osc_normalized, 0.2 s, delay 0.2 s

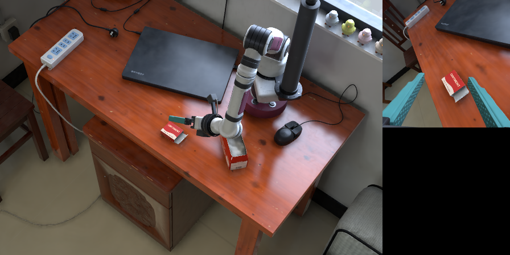R 303 138 117, 49 -60 -63, -85 -18 -49, 80. Camera 439 1231 1744, -8 -54 -84, -99 11 2

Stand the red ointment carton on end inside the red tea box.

[0.005, 0.010, -0.123, -0.249, 0.159, 0.244, -1.00]
